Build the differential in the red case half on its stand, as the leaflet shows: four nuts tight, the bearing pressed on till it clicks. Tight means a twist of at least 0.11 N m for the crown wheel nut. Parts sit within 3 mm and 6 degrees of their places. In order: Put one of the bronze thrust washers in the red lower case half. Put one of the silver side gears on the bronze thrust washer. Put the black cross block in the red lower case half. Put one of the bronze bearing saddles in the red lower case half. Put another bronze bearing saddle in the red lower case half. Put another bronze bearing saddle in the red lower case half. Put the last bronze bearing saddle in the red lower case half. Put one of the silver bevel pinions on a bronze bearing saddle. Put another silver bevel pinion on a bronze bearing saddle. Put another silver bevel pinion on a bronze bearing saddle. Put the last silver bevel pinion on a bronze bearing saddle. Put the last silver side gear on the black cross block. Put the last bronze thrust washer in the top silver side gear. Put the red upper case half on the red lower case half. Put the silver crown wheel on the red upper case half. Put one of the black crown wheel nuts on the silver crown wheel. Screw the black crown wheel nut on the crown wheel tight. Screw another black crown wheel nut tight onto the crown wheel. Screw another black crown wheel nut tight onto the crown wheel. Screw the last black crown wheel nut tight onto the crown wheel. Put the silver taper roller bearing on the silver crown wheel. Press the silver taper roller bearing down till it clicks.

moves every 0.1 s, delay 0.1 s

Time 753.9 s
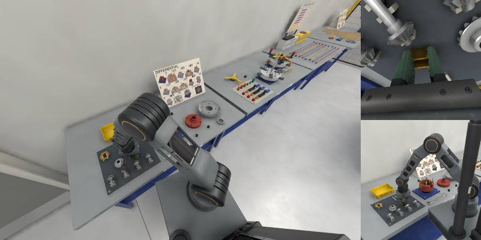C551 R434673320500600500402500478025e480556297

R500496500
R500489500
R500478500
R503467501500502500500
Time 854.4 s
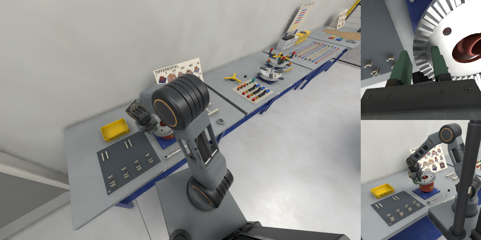C551 R462645347518598512581478555031e501543297

hold
hold
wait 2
R501499500
R503498501499500501500
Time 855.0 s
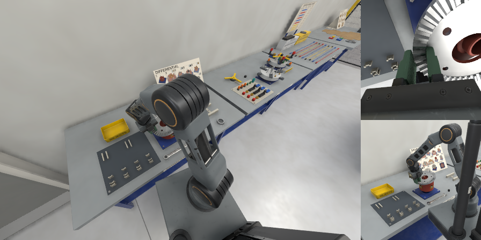C551 R462645347518598512580478555021e501543297

R504498502499500502500
R505497503499500503500
R505497503498500503500
R504497503497501504500
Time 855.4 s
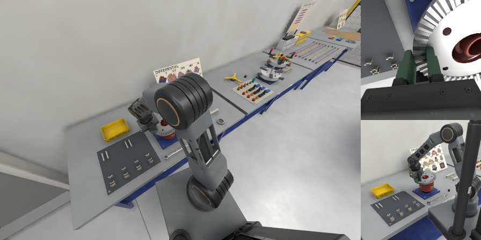C551 R463644348515598510581482556021e503543297

R503496503496501506500
R504496503494500508500
R503495501494500508500
R503498501496500506500
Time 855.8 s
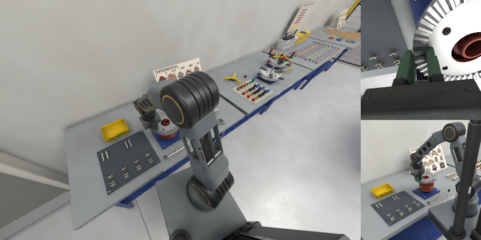C551 R464642349504600502582495557022e506542297

R504499502498500503500
R505499503499500502500
R505499504
R505499503500501500500
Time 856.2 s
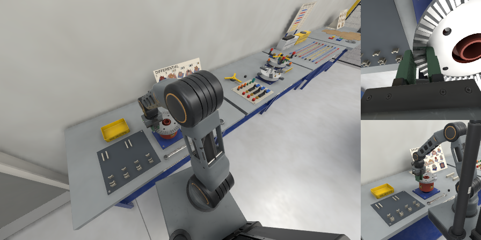C551 R465642349499600499582501557022e508541297

R502501501502501498500
R500502500503500496500
R500504500502500496500
R500506500502500496500
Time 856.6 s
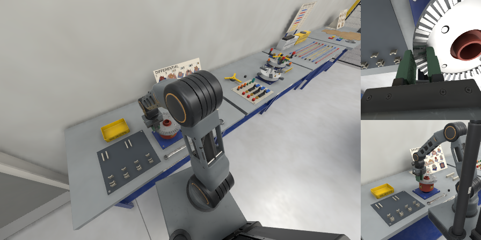C551 R466643350502600501583498556021e508542298

R501505500503500495500
R502504500502500496500
R500504500
R499500500500500501500
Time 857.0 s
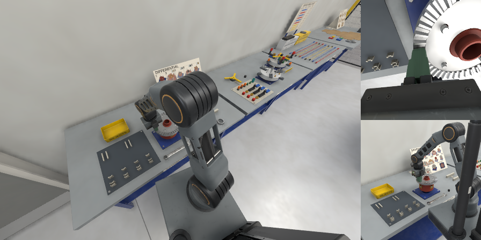C551 R466644350508600504582491556000e506542298

hold
hold
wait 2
R500500500500500500530
hold
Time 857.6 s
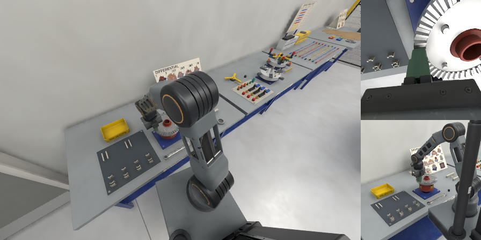C551 R465644350507600504582492556000e506542298

hold
hold
hold
hold
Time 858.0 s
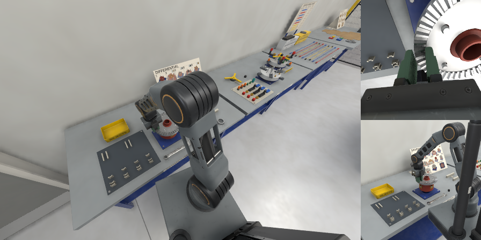C551 R465644350507600504582492556023e506542298

hold
hold
R500499500
R500496500
R501492500
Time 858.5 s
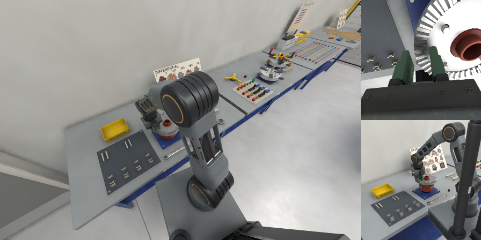C551 R465644349507600504582492556030e506542298

R503486501
R507483502500502500500
R517489505499505500500
R528495508499507501500
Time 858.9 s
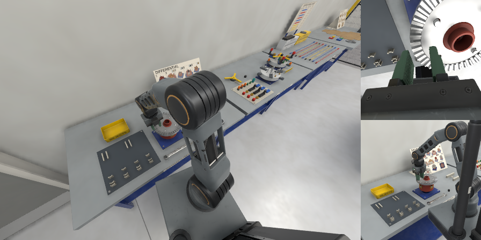C551 R468638350507600504584492554030e509541295

R540498511499510501500
R549499513500512501500
R553500514500512501500
R554500515500513501500
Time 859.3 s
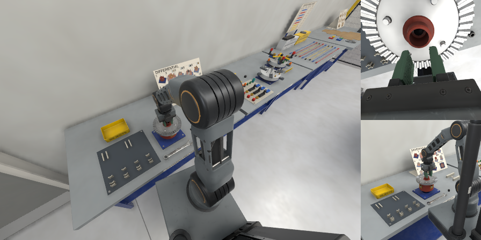C551 R486637355505600502591495541030e516539294

R555501515500514500500
R554503514499513500500
R554508515499513501500
R555516515500513501500
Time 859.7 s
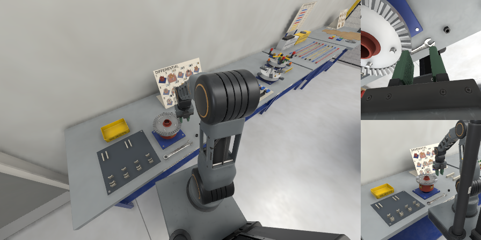C551 R510638362503600500598497521030e522538295

R555526515501513500500
R554534515500513500500
R553539515500513501500
R550539514501513501500
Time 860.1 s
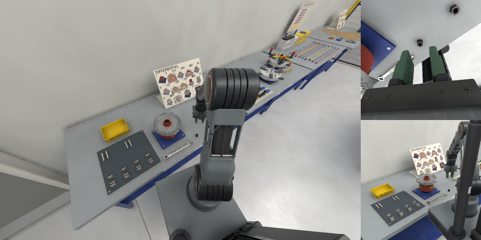C551 R534650368501600499600499501030e529542305

R542533511501511500500
R531524509500508500500
R518514506500504500500
R508507502
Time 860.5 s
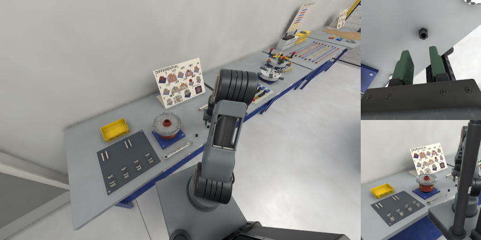C551 R550663372499600499599500487030e538550318

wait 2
R500500501
hold
R500501501500501500497
R501502504501502500497
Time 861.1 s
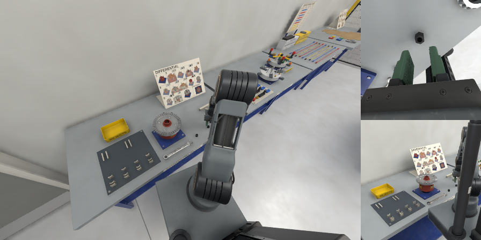C551 R551664373500600499599500486030e539551319

R501506507
R501513507
R500518505500501500500
R500520502
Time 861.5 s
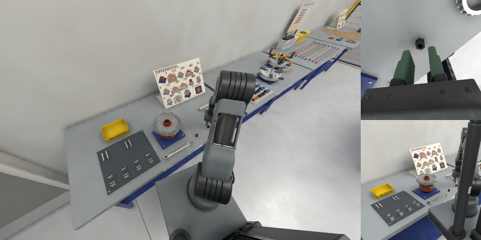C551 R552667375500600500599500485027e540553322

R500519500
R500512500
R500506500
hold
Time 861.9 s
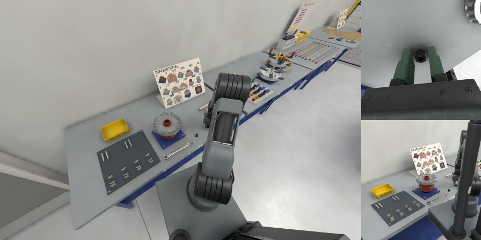C551 R552675376500600500599500484027e540557326

hold
R500500500500500500473
hold
hold
hold
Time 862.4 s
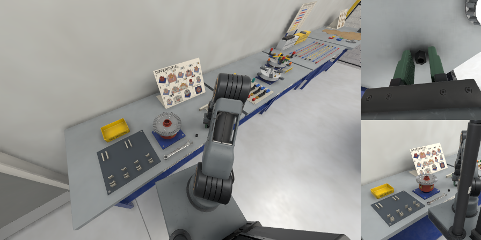C551 R552675376500600500599500484027e541558327

hold
hold
hold
R500498500
R500495500
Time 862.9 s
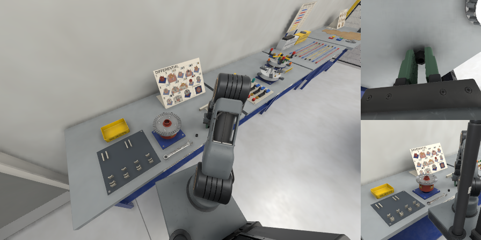C551 R552675376500600500599500484016e541558327

R500487500
R500477500
R496466499500498500500
R491458498500495500500
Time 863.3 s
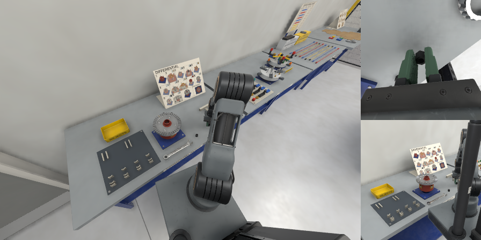C551 R552670376500600500599500484016e540554323

R479454497500487500500
R465453495500479500500
R453456493499472500500
R445460492499467500500
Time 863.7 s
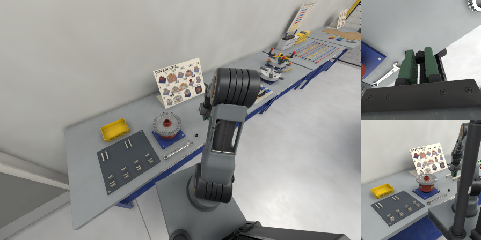C551 R540647374500600501600500508016e533545311

R441470492500465500500
R440482491500464501500
R440491491499464501500
R440497491499464500500
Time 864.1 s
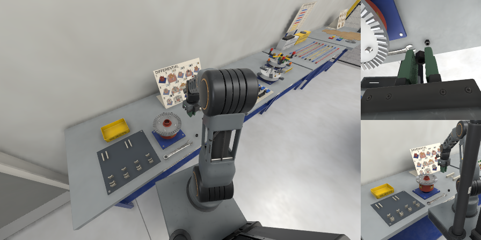C551 R518636371500600501585500553016e525540300

R440500491500464500500
R440501491500464501500
R442501492499465501500
R443502492499466501500
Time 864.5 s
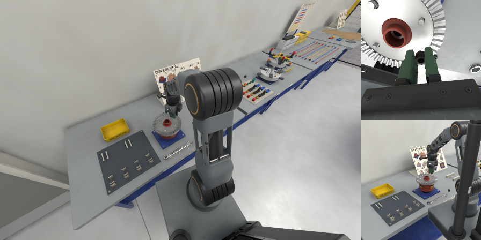C551 R489635366500600500539500592016e518540300

R451503493500471501500
R463505494500478501500
R478506497500487500500
R490506499500494500500
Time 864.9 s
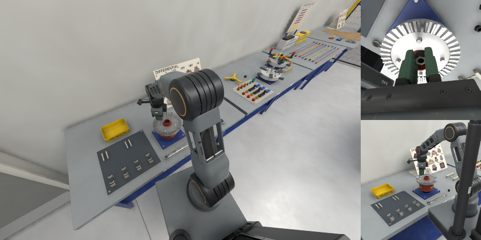C551 R471636363499600499503501600016e510543302

R497504500
hold
hold
R500501500501499501500
R500502499
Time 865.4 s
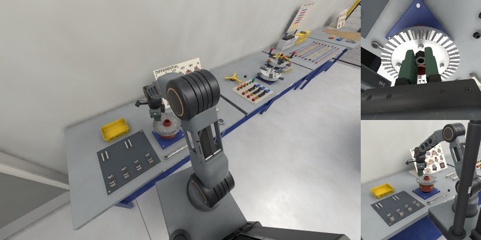C551 R468638363499600499498501600016e508544303

R501505499501499500500
R500508500501499500500
R500509500
R500508500
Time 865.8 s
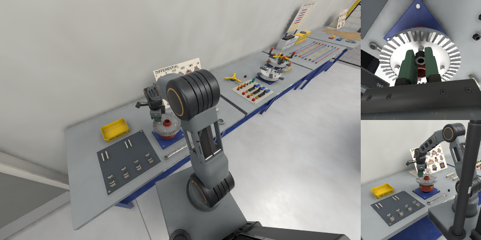C551 R469640363499600501496499600016e508544304

R500506500
R500503500500501500500
R500502500500510500500
R500501500500521500500
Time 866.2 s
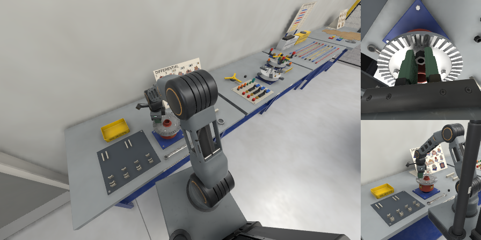C551 R468643363498600501497499600016e507544305

R501500500500534501500
R501500499500545501500
R501500499500551501500
R502500500500554501500
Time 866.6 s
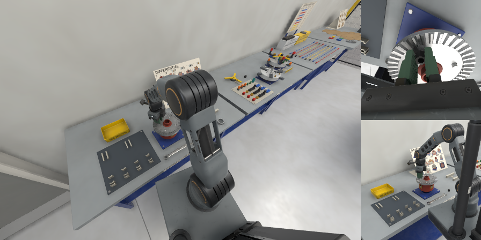C551 R468643363499600502545499589016e507544304

R502500500499556501500
R501500500499555501500
R501500500499547500500
R501500500500538500500
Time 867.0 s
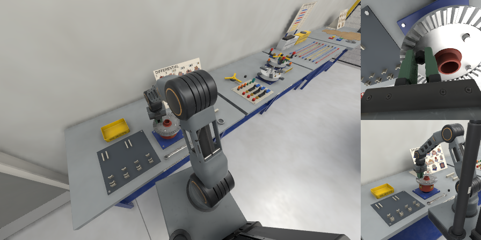C551 R469643363500600502597499526016e507544304

R501500500500526500500
R501500500500514500500
R501500500500506500500
hold
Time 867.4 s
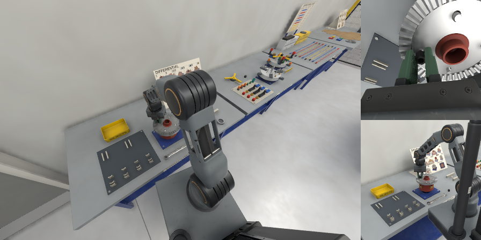C551 R469643363501600502599499485016e507545305

hold
R501500500500500500510
R501500500500500500504
hold
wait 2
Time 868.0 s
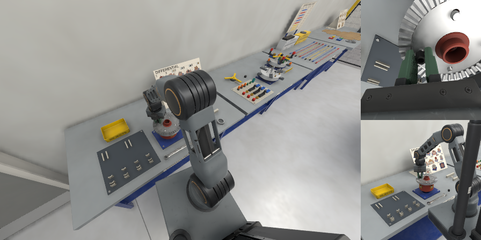C551 R469643363501600502598499483016e507545305

hold
R499500499
R496501495499500501500
R493502492498500501500
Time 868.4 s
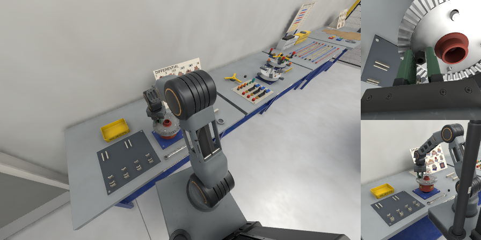C551 R469643363501600502599499483020e507545304

R494502491
R496502490
R500501492500499501500
R505500497
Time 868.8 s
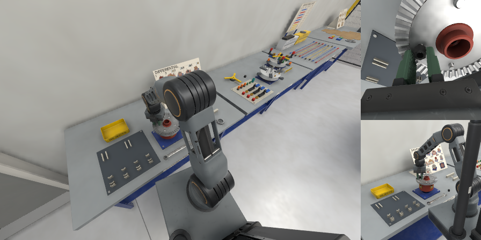C551 R467644359501600500598499482021e506544303

R507500507
R508499517
R508499522
R506500521
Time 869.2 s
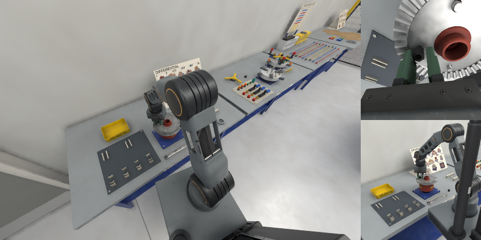C551 R469644362500600500599500484022e507544304

R502500514
R496500505
R494500494
R493500484
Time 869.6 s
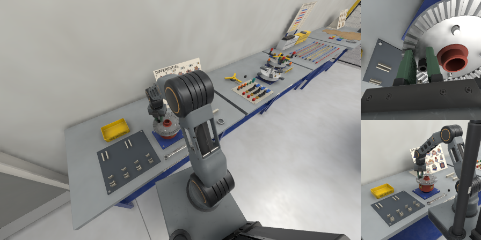C551 R469644367500600500599500483020e506547308

R492500479
R494500479
R499499486
R504499495
